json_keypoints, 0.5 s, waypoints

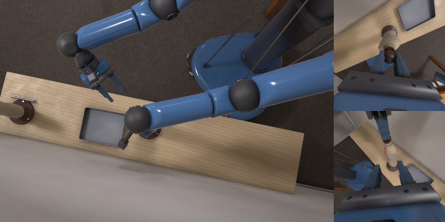R 651 -191 344, -6 76 -65, 100 8 0, 45. L 640 -48 331, -1 0 -100, 6 -100 0, 28. Base. Camera 609 40 1389, -5 -7 -100, -78 62 0
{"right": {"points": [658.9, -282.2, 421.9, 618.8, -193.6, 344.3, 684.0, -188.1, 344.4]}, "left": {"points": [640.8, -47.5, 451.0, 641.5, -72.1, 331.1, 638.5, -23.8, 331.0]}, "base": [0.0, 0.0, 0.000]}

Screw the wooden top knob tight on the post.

{"right": {"points": [659.1, -282.3, 421.1, 619.0, -193.1, 344.3, 684.3, -187.7, 344.3]}, "left": {"points": [640.4, -46.1, 450.6, 637.9, -56.4, 330.6, 642.4, -36.5, 330.5]}, "base": [0.1, 0.0, 0.000]}
